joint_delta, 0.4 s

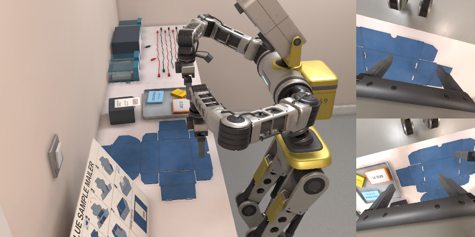R joints 110 37 -88 108 -70 98 -107, 386 -118 1097, 0 0 -100, 0 100 0, 110. L joints 100 37 -97 118 -84 85 -100, 364 103 981, 0 0 -100, 1 100 0, 110. Torso joints 419. Base. Camera 485 1296 1823, -3 -85 -52, -100 6 -4

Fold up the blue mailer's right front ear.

R458534479553453464508456 L481499487503474485505452 B500500500
